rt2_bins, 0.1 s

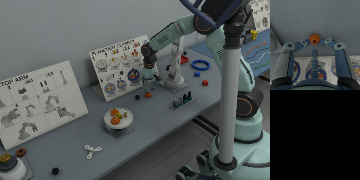R 459 122 837, 0 1 -100, 53 85 1, 31, tips 0 -23 147, 20 11 146, -21 11 147. Base. Camera -352 829 1586, 65 -49 -58, -61 -79 -1

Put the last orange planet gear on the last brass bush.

0 128 128 123 128 128 128 200 128 128 128 128 128 128 128 128 128 128 128 128
